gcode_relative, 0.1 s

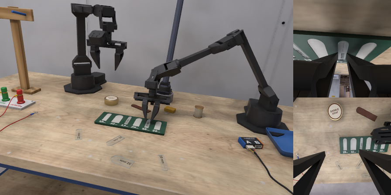R 292 -177 1011, 0 0 -100, -15 99 0, 66. L 299 16 823, 60 9 -79, -14 99 0, 16. Camera 984 223 1194, -89 -29 -36, -33 94 7

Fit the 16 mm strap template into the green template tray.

T2 G91 G1 X-0.1 Y0.4 Z-0.1 A0.1 B0.1 C0.0 S30.6
